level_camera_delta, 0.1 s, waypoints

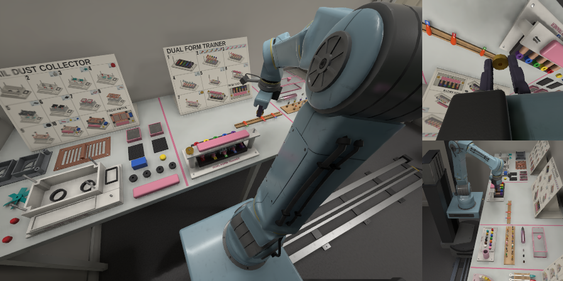R 189 357 475, 0 100 0, -46 0 -89, 25. Base. Camera 502, 0 75 66, 100 0 0

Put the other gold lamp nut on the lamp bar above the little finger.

R494495480500523500490 B500500500
